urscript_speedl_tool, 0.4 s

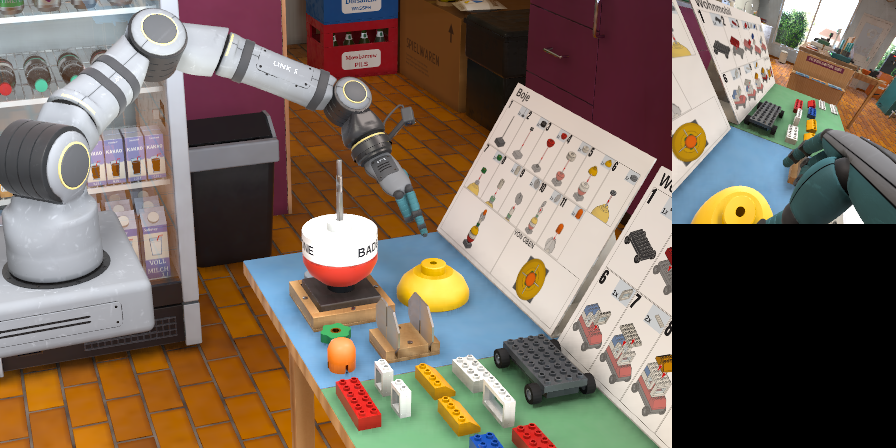R 117 669 1563, 43 90 6, 14 0 -99, 46, tips 13 -1 105, 13 78 105, 6 37 62. Base. Camera 805, -1 40 92, 100 1 0

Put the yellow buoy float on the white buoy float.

speedl(in_tool([-0.011, -0.002, 0.036, -0.01, -0.04, 0.00]), a=5)
rq_move(111)
set_thumb([0.000, 0.000, 0.000])
set_index([0.000, 0.000, 0.000])
set_middle([0.000, 0.000, 0.000])
set_base([0.000, 0.000, 0.000])
